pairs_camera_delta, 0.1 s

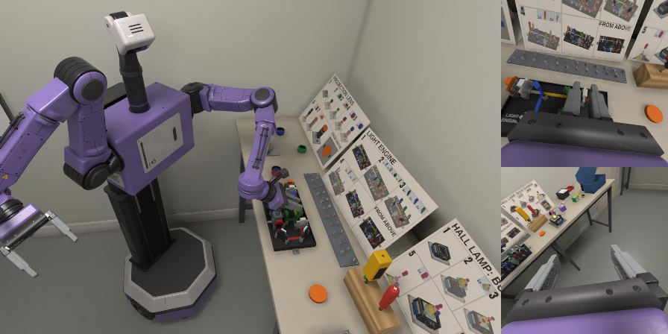R -458 204 736, 72 69 4, -56 63 -54, 94. L 163 132 1121, 78 36 51, 15 68 -71, 19. Base. Camera 1000, 5 -73 -69

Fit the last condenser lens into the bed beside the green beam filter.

R: position x=+0 y=+0 z=+0 | L: position x=-61 y=-25 z=-10 rotation rx=-0.4 ry=-3.2 rz=+3.3 grip=+40 | base forward=+0 left=+0 turn_left=+0.0
